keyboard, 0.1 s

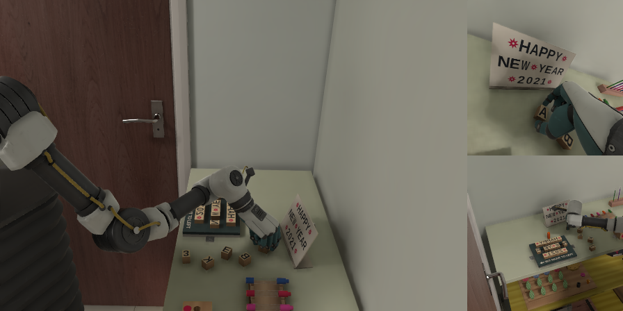R 104 739 882, 4 100 9, 89 1 -46, 20, tips 15 22 124, 15 71 126, 7 44 74, -10 40 66, -21 39 59. Base. Camera 1583, 1 46 89, 100 -2 0

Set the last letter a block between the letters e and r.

> x7
